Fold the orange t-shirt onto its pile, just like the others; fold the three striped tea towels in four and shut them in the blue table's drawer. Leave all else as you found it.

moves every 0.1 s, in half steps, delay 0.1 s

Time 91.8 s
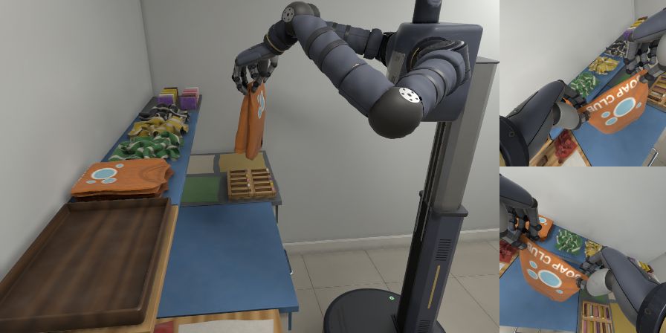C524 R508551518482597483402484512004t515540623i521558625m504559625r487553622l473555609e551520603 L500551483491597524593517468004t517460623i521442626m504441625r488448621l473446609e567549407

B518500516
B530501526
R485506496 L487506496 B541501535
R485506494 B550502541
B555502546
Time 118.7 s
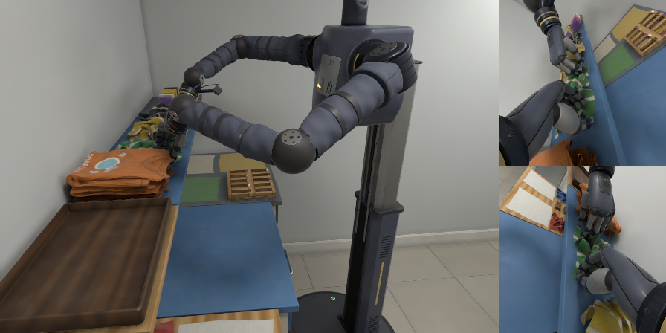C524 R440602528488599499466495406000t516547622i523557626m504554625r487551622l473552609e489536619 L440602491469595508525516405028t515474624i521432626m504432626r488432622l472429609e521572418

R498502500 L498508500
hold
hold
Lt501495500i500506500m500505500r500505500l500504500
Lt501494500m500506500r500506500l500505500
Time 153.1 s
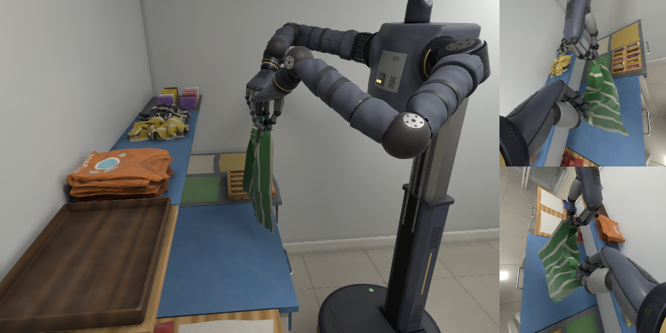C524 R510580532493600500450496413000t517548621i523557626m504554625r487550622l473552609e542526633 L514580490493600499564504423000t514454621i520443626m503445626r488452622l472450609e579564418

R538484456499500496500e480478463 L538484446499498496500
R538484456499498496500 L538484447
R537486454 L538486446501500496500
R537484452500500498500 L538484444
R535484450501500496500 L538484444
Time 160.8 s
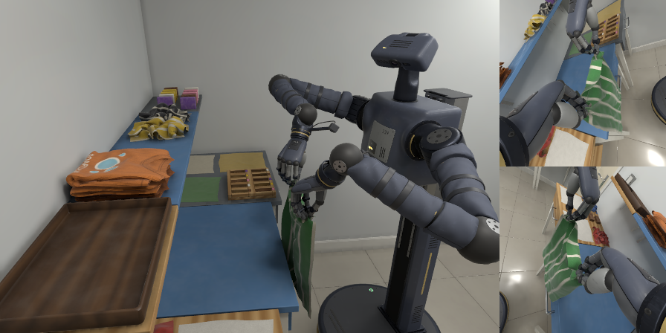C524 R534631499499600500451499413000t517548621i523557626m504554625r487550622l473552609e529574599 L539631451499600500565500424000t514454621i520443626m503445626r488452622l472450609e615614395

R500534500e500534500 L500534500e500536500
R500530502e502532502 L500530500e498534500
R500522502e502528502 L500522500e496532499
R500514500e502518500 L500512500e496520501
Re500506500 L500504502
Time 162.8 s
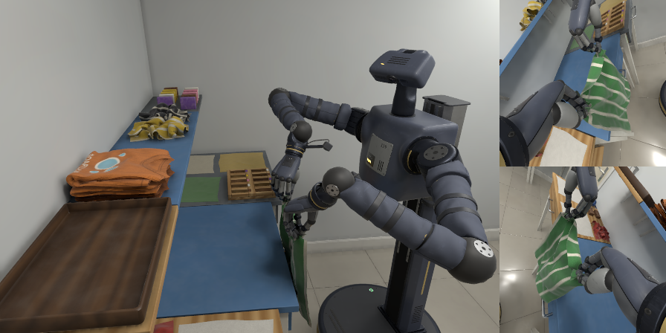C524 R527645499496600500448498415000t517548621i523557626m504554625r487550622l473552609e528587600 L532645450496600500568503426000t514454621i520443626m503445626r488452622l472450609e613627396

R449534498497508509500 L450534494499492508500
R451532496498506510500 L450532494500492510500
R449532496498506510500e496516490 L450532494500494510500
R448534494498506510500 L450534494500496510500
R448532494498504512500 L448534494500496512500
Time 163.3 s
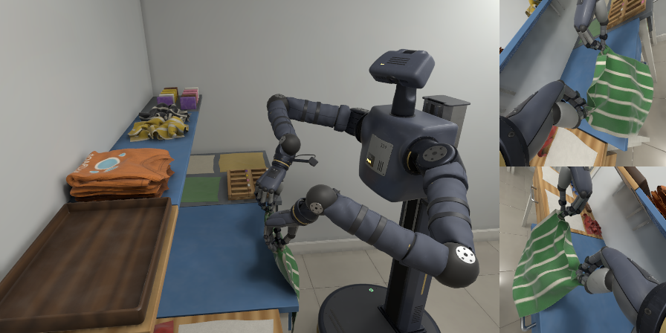C524 R512654498488599499442492419000t517549621i523557626m504554625r487550622l473552609e527593599 L517654448488599499572508431000t514454621i520443626m503445626r488452622l472450609e608632399

R451532496498504512500 L449532496500494512500
R449532496498504510500 L449530496498496512500
R448530494498504510500 L448528494498496512500
R446526494498506512500 L446526494500494512500
R446522494498506512500e496520490 L444524494500496512500
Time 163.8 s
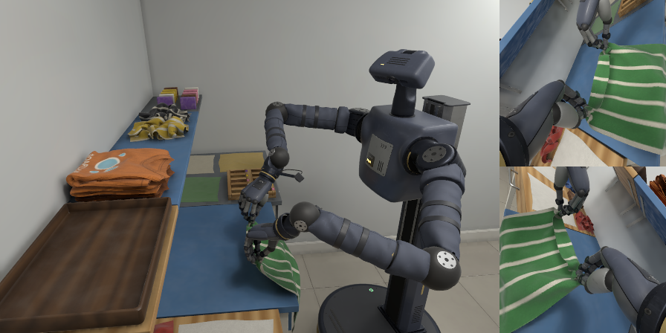C524 R498663497478597498440485421000t517549621i523557626m504554625r487550622l473552609e525600596 L502663447477597498573516434000t514454621i520443626m503445626r488452622l472450609e602638404

R444520494498504510500e498512486 L444520494500496512500
R444520494498504510500 L444518494500496510500e473512518
R443520495498504510500 L444518494500496510500
R441516495496504511500 L442516493500496512500
R443518495498504510500 L443520495500496512500
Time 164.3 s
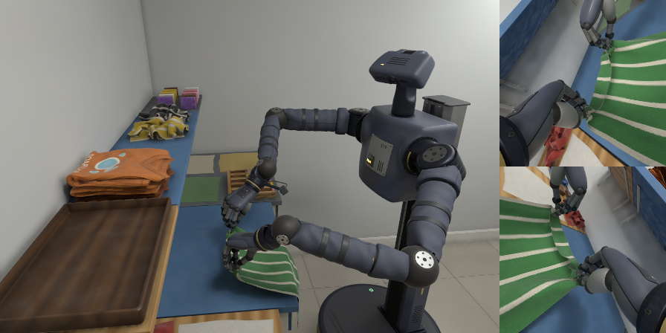C524 R483668495469595497439478424000t517549621i523557626m504554625r487550622l473552609e524605592 L487668445469595497574522436000t514454621i520444626m503445626r488452622l472450609e594642410

R443514495498504510500 L441514495500496512500
R443512495496504511500 L442512493500496510500
R441510495498504510500 L442510493500496510500
R441508495498504510500 L441508495500496510500
R442508493498502510500e500516472 L441506495500496510500
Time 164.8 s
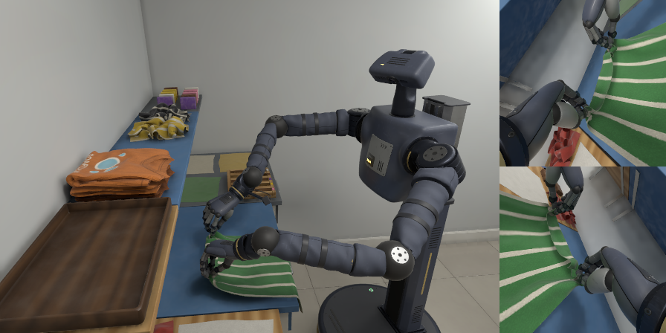C524 R464672494459591497439470427000t517549621i523557626m504554625r487550622l473552609e524611587 L469672443459591496573531439000t514454621i520444626m503445626r488452622l472450609e584644418

R442506493498502510500e502512471 L443504495500496510500
R444502494497504509500e501516469 L446504494500496510500
R451504496497504509500e504512473 L450502494502496510500
R463504496497502507500e503512477 L461504496501498506500
R471500496497502505500 L471500498499498504500
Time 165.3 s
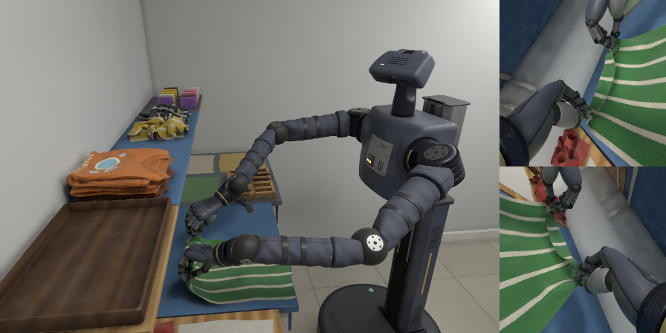C524 R449674492452588496440464429000t517549621i523557626m504554625r487550622l473552609e524615579 L454674442452587496572537442000t514454621i520444626m503445626r488452622l472450609e573642430

R484498500 L486500498
R498498500500500502500
R502498500
hold
hold
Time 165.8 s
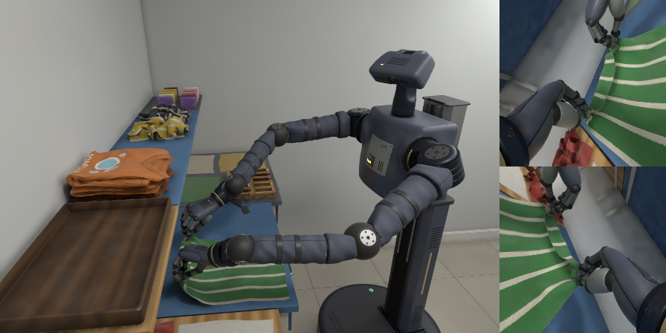C524 R446673492450587496440462430000t517549621i523557626m504554625r487550622l473552609e525617577 L451673442451587495572538442000t514454621i520444626m503445626r488452622l472450609e569640433

hold
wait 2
R512488502501496496500 L514488502499504496500
R529478504502494490500 L529476504498508490500
R543466505504492485500 L543468505496510484500
R552464508507490483500 L552466506495512483500
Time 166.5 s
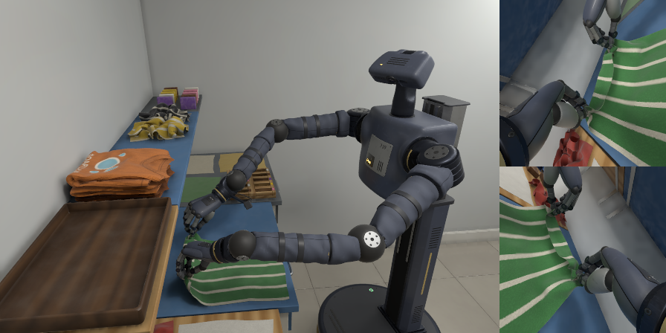C524 R449671492454589495440465428000t517549621i523557626m504554625r487550622l473552609e524613579 L454671442454588496572535440000t514454621i520444626m503445626r488452622l472450609e571640430

R554470508507490483500 L556472506497514480500
R554480508507490481500e500454516 L557480505497516480500
R556488508505488481500e503456518 L560488507497516480500
R558490507505488483500e503468520 L562492507499516480500
R562494507505488483500e503478520 L564494508499518480500
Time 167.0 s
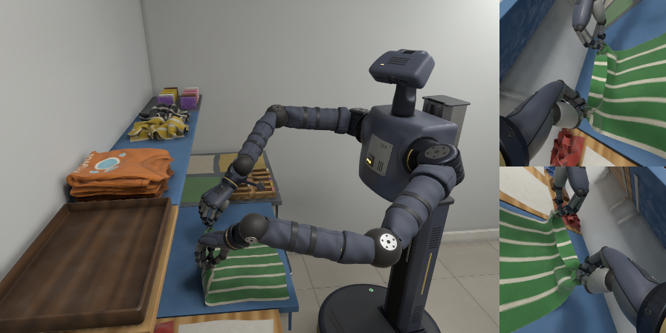C524 R465665494469595497443479421000t517549621i523557626m504554625r487550622l473552609e524600585 L470665443469595497568520429000t514454621i520444626m503445626r488452622l472450609e577637421

R560494507505488481500 L564494508499518480500
R558496507505490481500 L562496509499518482500e519488477
R558500507503490483500 L562500509500518484500
R556506508502490488500 L562506507498518486500
R556514508503490491500 L560514507498518490500
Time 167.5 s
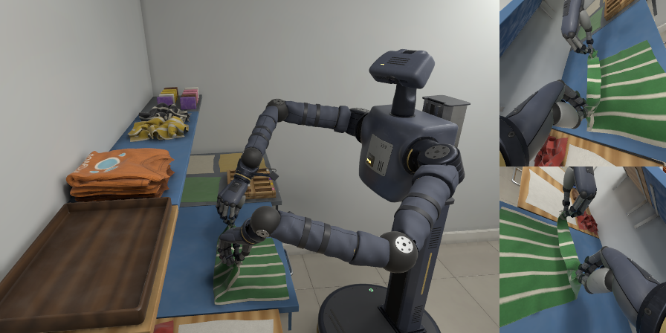C524 R483664496486599498450492414000t517549621i523557626m504554625r487550622l473552609e525596591 L490664446486599498556507418000t514454621i520443626m503445626r488452622l472450609e583635415

R556526508503490491500 L558524507501518492500
R556532506503492491500e499508508 L558532507501518492500
R552536506501492492500e499508508 L556536508499518492500
R550538506501490494500e499514506 L554538508499518492500i499521491
R547540505501490496500e499518504 L550540506499516494500
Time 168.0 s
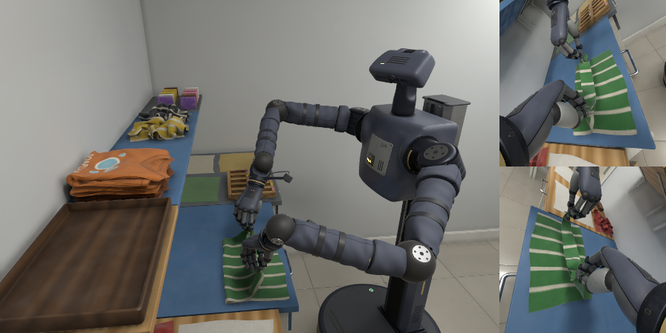C524 R499672498494600499458497410000t516549621i523557626m504554625r487550622l473552609e525597594 L506672447493600499542502409000t514454621i521444626m503445626r488452622l472450609e591638410

R543540505501490496500e499520504 L545540505501516496500m501510495
R539542504501492496500e499522504 L541540506501514496500i494516492r500501500l500501500
R535540503500492498500e498524502 L535540505500512498500i493515493
R527534502500494500500e500518498 L527534504500510498500
R518524501500496500500 L521524503500508498500
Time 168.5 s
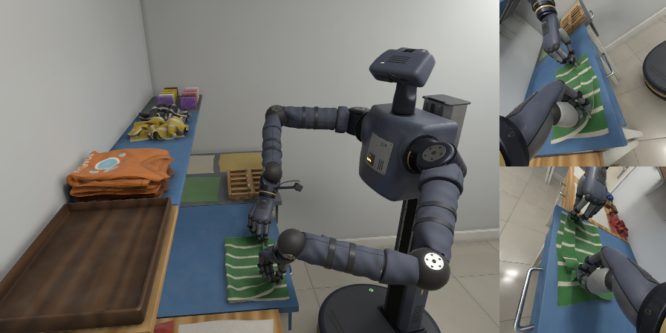C524 R510683499496600499465498406000t516549621i523557626m504554625r487550622l473552609e525603595 L518683449496600500529501404000t514450620i525449625m503446625r488453622l472451609e599642408

R510514502 L510514500
L502502500
hold
R500500500
hold
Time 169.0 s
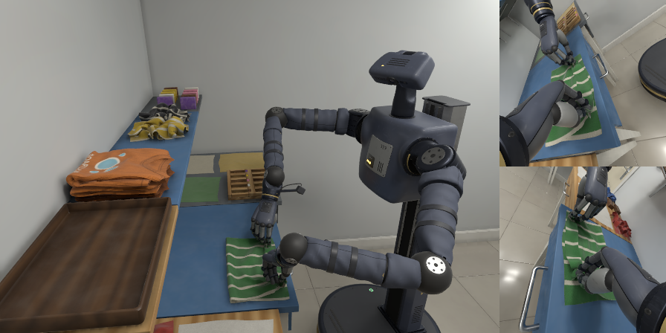C524 R512686499496600499466498406000t516549621i523557626m504554625r487550622l473552609e525605595 L520686449497600500527500404000t514450620i525449625m502446625r488453622l472451609e600644407

hold
hold
R500500498
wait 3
R501504504500494500500 L500504502502504500500
R501510506498490500500 L501510504502506502500
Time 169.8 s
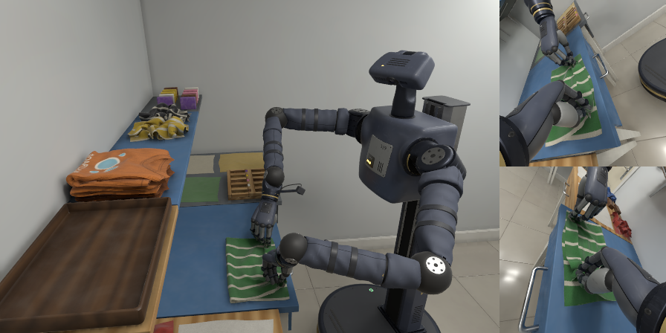C524 R511686498496600500466498406000t516549621i523557626m504554625r487550622l473552609e525605595 L520686449497600500527500404000t514450620i525449625m502446625r488453622l472451609e600644407

R499512508496490501500 L501512504502506502500
R499512508498490498500 L501512504502508500500
R501510508498488498500 L501512504502508500500
R501510506498490500500 L501512504502508500500t505481490
R499506506498494500500t501513493i497487494m500495497r500502500l500502500 L502508500502504500500t504488495i495511495m502507497r500497500l500497500
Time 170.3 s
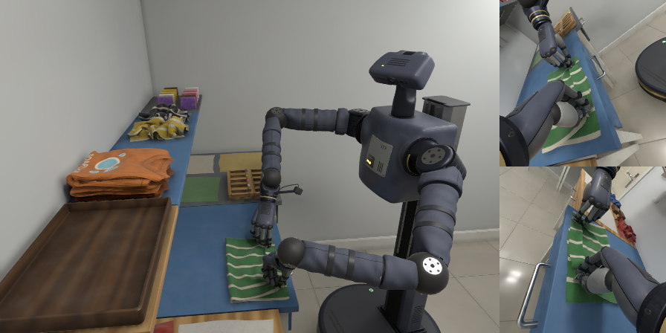C524 R512689500497600497476496403000t516549621i523556626m504554625r487550622l473552609e525605596 L520689450496600502520503402000t514450620i525449625m502446625r488453622l472451609e599646408

R501504508t500498500i498496498m500501499r500506500l500505500 L501504496t502503501i496503498m502501499r500493500l500494500
R502504510t499485503i499504500m500506501r500510500l500507500 L501504494t501517504i497493500m502494500r500485502l500488500
R501502508t499484504i499502500r500507500l499508500 L501504492t502516504i498495500m501497499r500492500l500492500
R501500508t499480503i499507500m500510501r500508500l500509500 L501504492t504523504i498489500m501491500r500492499l500491500
R501500506t500492501i499505500m500504500r500504500l500506500 L503502491t502512502i498492500m500494500r500494499
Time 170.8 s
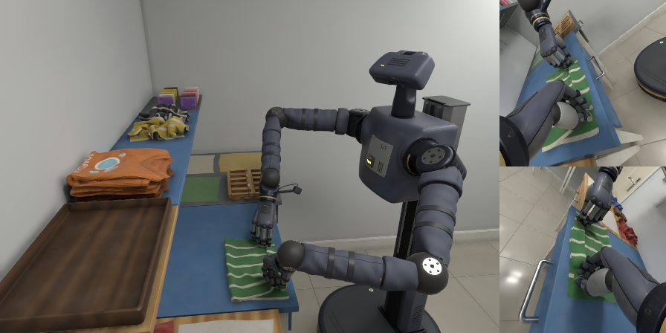C524 R512690502497600496479495402006t515538623i521559625m504559625r487559622l472559609e525606598 L520689449496600503518504402004t514461623i522443625m504442625r488442622l472441609e599646408

R501500506t500493500i500510499m500507500r500508500l500508500 L503502491t500509500i498486499m500489499r500487499l500491500
R501500508t500498500i500507500m500502500r500504500l500504500 L501502494t499501500i498491500m500493500r500493500l500495500e502490498
R501500508t500494500i500508500m500506500r500507500l500507500 L501502494t499504500i499487500m501490500r500491500l500492500e502490498
R501500508t500496500i500502500r500504500l500504500 L501502492t500504500i499490500m501492500r500493501l500494500e502498500
R501500508t500493500i500504500m500507500r500507500l500507500 L503502491t500507499i499489499m501491499r500493501l501493500
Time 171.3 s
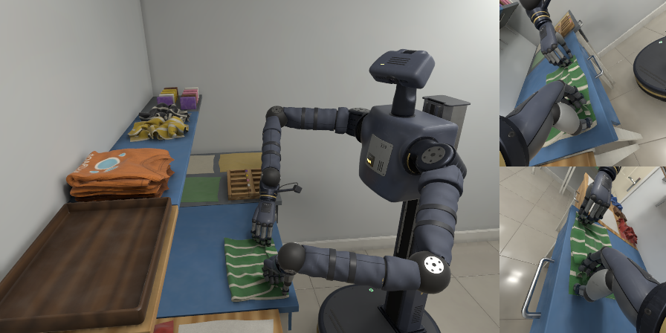C524 R512689504497600496479495402027t515526624i521570625m504567625r487568622l472570609e526605600 L520690447496600503518504402031t515474625i520428625m504428625r488431621l472430609e600644408

R501500506t500494500 L501500494t500505500i499493500r500497501
Lm501497500r500499500
Rt500498500 L500500498t501494500i501500501r500501500l500499500
Lt501486498i501507501m500503501
Lt500501500i501505501
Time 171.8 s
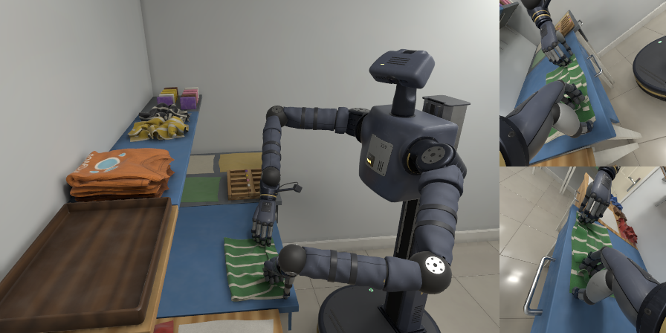C524 R512690505497600496479495402039t515520624i521574625m504574625r487575622l472576609e526605601 L521690446496600503518504402046t515479624i520418625m504420624r488425622l473424609e600644408

Li500505500m500504500
Rt501499500 Lt500501500i500501500m500500501r500501500l500502500
R500500502502498500500 Lt500504500i500503500m500504500r500499500l499500500
R501500504506492499500 L502500498496502499500t500503500i500503500r500499500l500499500
R499500506510484498500 L501500494491504497500i500503500m500504500l500499500
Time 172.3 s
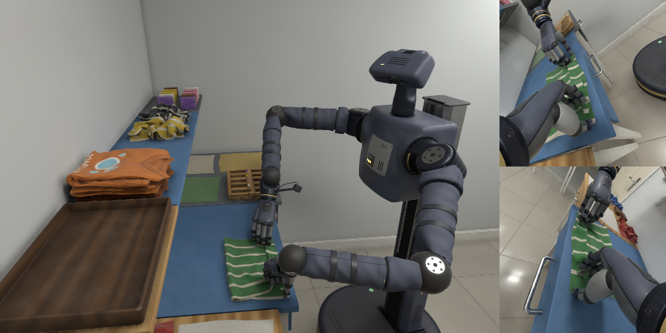C524 R513690506497600497479496402040t515519624i521574625m504574625r487575622l472577609e526605601 L521690445496600503518504402038t515477624i521424625m504423625r488426622l472424609e600644408

R498500510514476498500 L500500490489506494500i500502500
R498500514514472496500t500501500 L500502486487508492500
R499500520510480496500 L501504480489506496500
R500502526 L504504473
R498502529502498500500i501498500 L505504469
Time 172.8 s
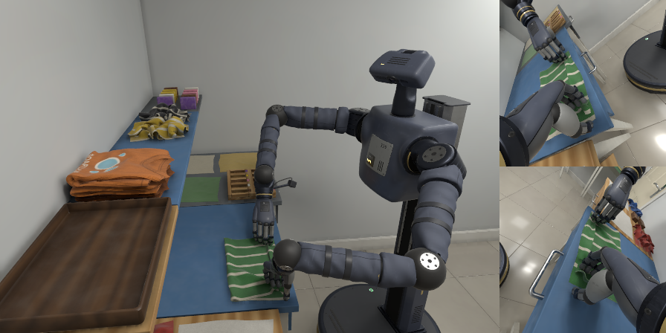C524 R512689509499600506498506400041t515519624i521576625m504574625r487575622l472577609e526604600 L521689443500600495513495401040t515480624i521426625m504426625r488425622l472423609e597642408

R499502531i501497500 L505506467
R497504533i500496500e505496521 L505506465m500504500
R497504531 L505506467i500502500m500504500
R496502529i499496500 L505506467
R498498527i499500500 L504502471
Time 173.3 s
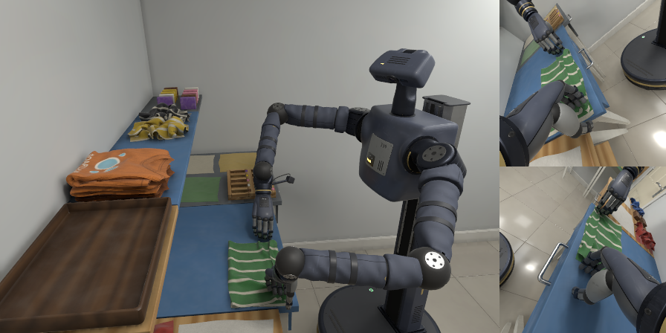C524 R512690518499600507499507400039t516520624i521574625m504575625r487575622l472577609e527604607 L522689434500600494513494401039t515481624i521427625m504427625r488425622l472423609e599641407

R499488520i500501500 L503494477
R498480514 L501486484i501499500
R500478510 L502480488
R500480510 L502476490i500499500m500498500
R499482508 L501480494i499499500
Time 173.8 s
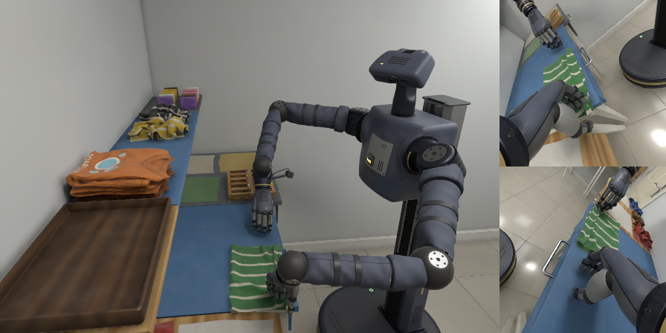C524 R512686523499600507499507400039t516520624i521574625m504574625r487575622l472577609e530602613 L523687428500600493513493401038t515481624i522427625m504428626r488425622l472423609e600639406

R499486504 L499486496
R498492502
hold
L500500500
hold
R502500500500502500500t499504500i500496500m500495500r500495500l500496500
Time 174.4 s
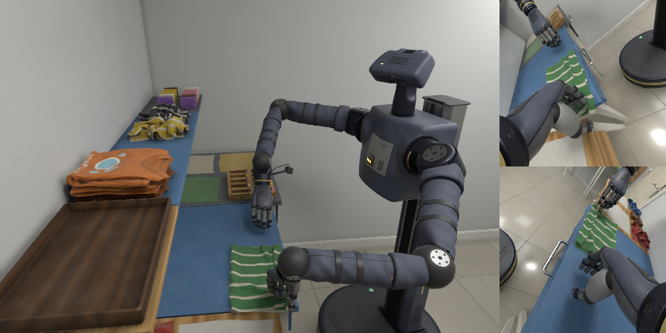C524 R512683524499600507499507400039t516520624i521574625m504574625r487575622l472577609e530601614 L523683427500600493513493401040t515481624i521426625m504426626r488425622l472423609e600638405

R510498500498510502500i500495500r500494500
R520494499495518505500t500504500i500495500m500495500r500494500l500495500
R530492499493526505500t500501500i500499500m500499500l500496500e508482515
R538492498491532505500t501506499i500497499m500498499e510500523
R538494496489536508500t500502500i500498500m500498500e511530529
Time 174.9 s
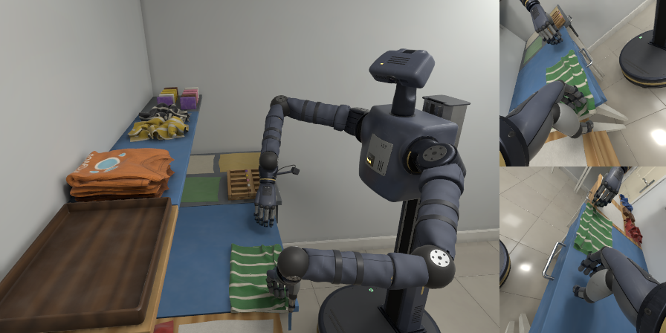C524 R516682524497600504486504401030t515524624i521569625m504569625r487568622l472571609e531598616 L523684427500600493513493401040t515481624i521426625m504426626r488425622l472423609e600638405

R536496494489536508500t500504499i500497499
R531496493489536508500t501510498i500494499m500496499
R529496491489536508500t500502500i500499500m500499500
R527500490489536508500t500497501i500503501m500501500
R526500488487536506500i500504501
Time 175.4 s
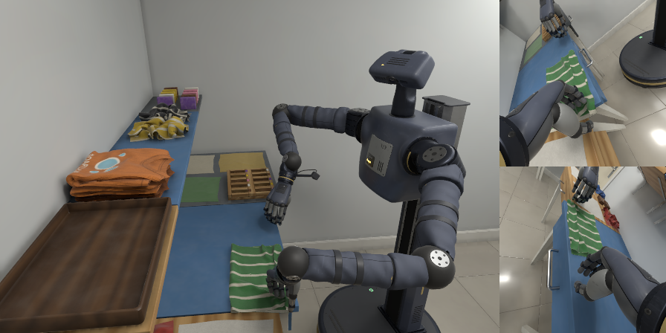C524 R525681522490599496454492411017t516532623i521563624m504565625r487568622l472570609e534610622 L523683427500600493513493401040t515481624i521426625m504426626r488425622l472423609e600638405

R526504488484534504500
R526506488484534504500
R526510488484534502500e497552470
R526512484482532503500
R526516482484532502500
